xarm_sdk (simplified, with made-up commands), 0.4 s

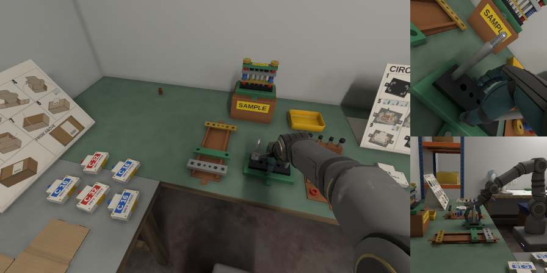R 469 66 834, -1 0 -100, 100 0 -1, 54, tips 12 5 105, 18 72 105, 3 72 105. Base. Camera 20 178 1345, 71 17 -69, 23 -97 0
arm.set_servo_cartesian([468.8, 65.9, 834.1, -179.5, -0.3, 90.1])
arm.set_gripper_position(573)
arm.move_thumb(12.4, 4.9, 104.5)
arm.move_index(17.6, 71.6, 105.4)
arm.move_middle(3.2, 72.1, 105.1)
base.move(0.0, 0.0, 0.0)

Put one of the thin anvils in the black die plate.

arm.set_servo_cartesian([468.2, 65.7, 892.9, -179.4, -0.3, 90.1])
arm.set_gripper_position(661)
arm.move_thumb(12.3, 1.9, 104.4)
arm.move_index(17.7, 76.6, 105.4)
arm.move_middle(3.2, 77.1, 105.1)
base.move(-0.1, 0.0, 0.0)
